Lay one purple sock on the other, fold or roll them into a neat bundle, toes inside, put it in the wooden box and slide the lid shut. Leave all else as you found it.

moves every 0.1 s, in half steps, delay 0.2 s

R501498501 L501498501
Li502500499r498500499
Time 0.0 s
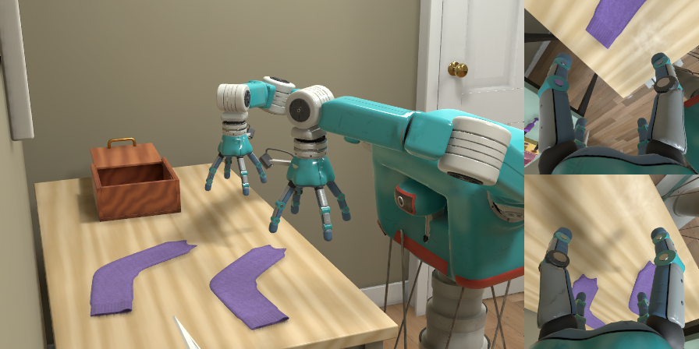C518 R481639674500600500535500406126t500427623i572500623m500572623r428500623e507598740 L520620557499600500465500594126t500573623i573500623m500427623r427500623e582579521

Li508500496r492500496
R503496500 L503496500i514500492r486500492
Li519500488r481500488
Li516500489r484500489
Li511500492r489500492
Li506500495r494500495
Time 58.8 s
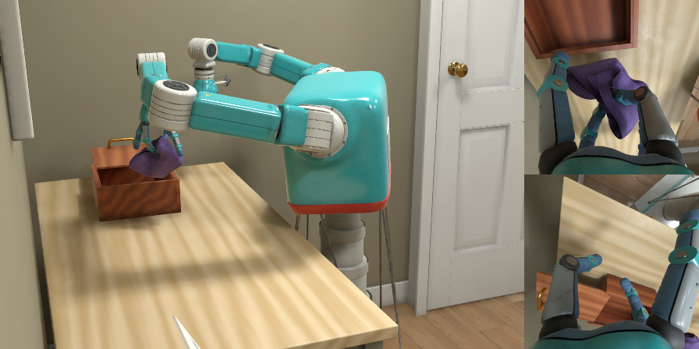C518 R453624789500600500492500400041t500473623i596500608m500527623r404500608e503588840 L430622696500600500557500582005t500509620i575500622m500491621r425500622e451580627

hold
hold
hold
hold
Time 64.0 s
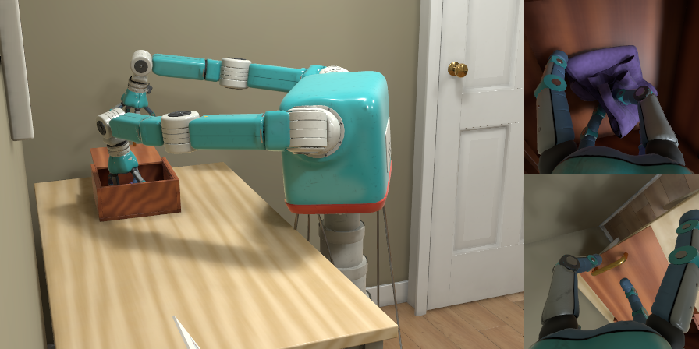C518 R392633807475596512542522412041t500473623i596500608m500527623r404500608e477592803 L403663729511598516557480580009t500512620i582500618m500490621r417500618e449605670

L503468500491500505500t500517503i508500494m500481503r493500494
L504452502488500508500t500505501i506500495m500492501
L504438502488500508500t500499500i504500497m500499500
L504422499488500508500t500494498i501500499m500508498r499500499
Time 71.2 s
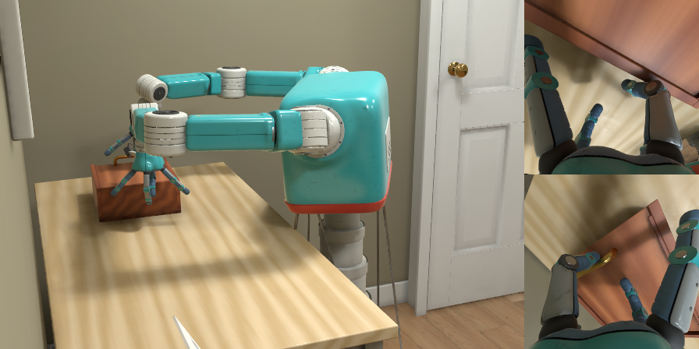C518 R407643751476596511542521412046t500468625i596500608m500527623r404500608e474597793 L424654693500600500501500600042t500527623i596500608m500472623r405500610e447595624

R506496480t500513496
R501496501t500515495 L501498499t500505500
Rt500517495 Lt500506501
Rt500516495 Lt500506501
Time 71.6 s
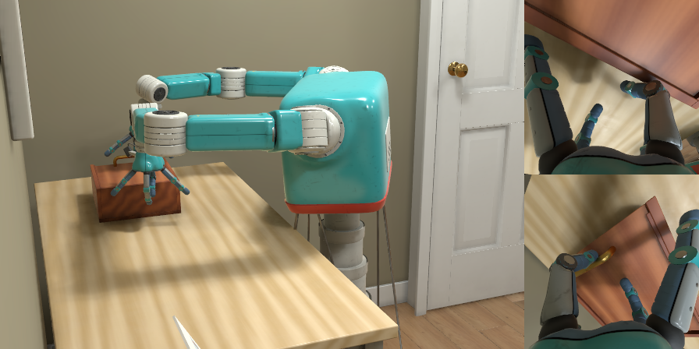C518 R407643750476596511542521412046t500468624i596500608m500527623r404500608e474597793 L424654693500600501501499600041t500526622i596500608m500472623r405500610e447595623

Rt500514495 L501496504
Lt500506501
hold
R502494496 L501494501
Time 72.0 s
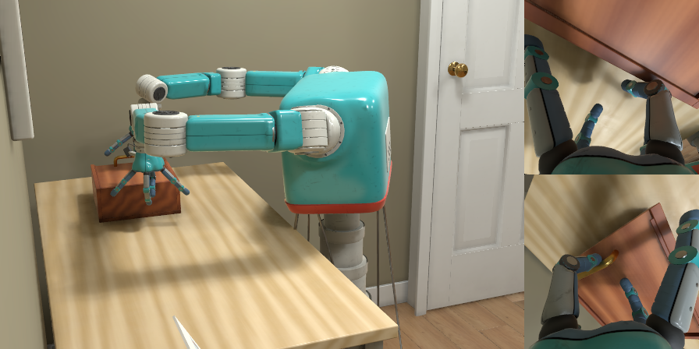C518 R407643751476596511542521412041t500472623i596500608m500527623r404500608e474598793 L424654692500600500501500600042t500527622i596500608m500472623r405500610e447595623

R500492503t500513495 L504488493
R498484507497498497500 L508476485t500506501
R498468504495498491500 L511464473t500502501
R501450501493498487500t500505498 L511452468t500497500
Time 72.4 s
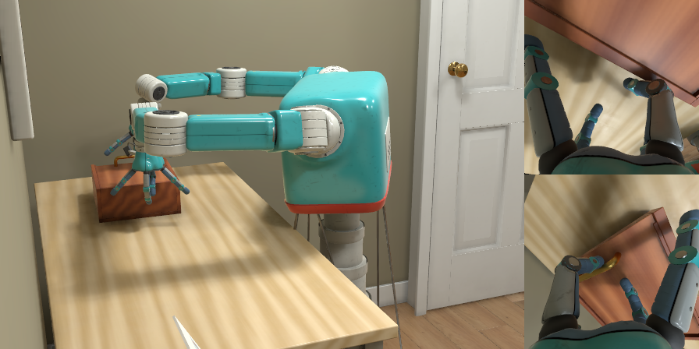C518 R407643752476597510542520412036t500478622i596500608m500527623r404500608e474598794 L424652691500600501501499600047t500532623i596500608m500472623r405500610e447594622

R503436503493500484500t500496502 L512436469
R513428502493500484500t500490504 L516424474
R537430496493498484500t500490504 L532422476t500498500
R554438490493498484500t500493502 L546430479
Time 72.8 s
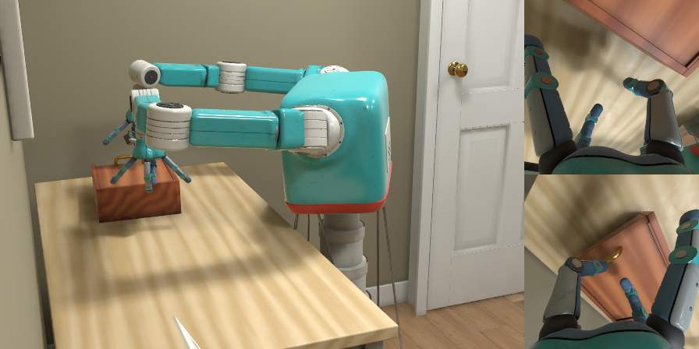C518 R408631752487599505545510411034t500480621i596500608m500527623r404500608e474591790 L427639685500600501501499600045t500530623i596500608m500472623r405500610e450587615

R560450491492500483500 L552446482
R555464492493500484500e506484519 L549460485e510488485
R544474492e508478523 L541470486e513480485
R531482495e506480519 L529478490
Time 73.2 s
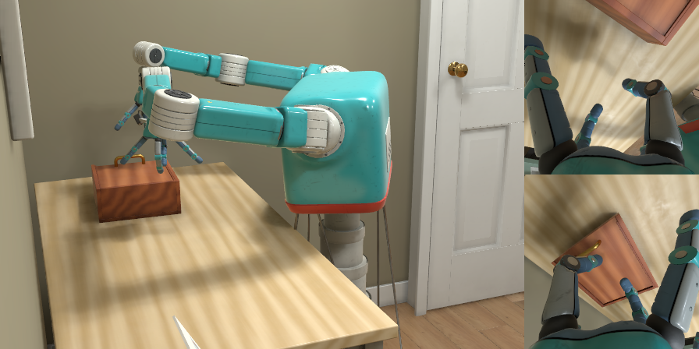C518 R419621750498600500547501412040t500474623i596500608m500527623r404500608e475588792 L436628681500600500501500600044t500529624i596500608m500472623r405500610e453582611

R517488498e504490510 L514486495
Re500494500
hold
hold
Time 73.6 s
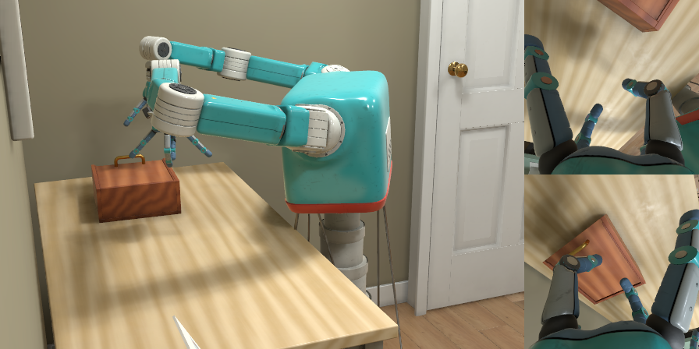C518 R424618750500600499547499412040t500474623i596500608m500527623r404500608e476584796 L440625679500600500501500600044t500529624i596500608m500472623r405500610e455579608

hold
L503498500
hold
hold
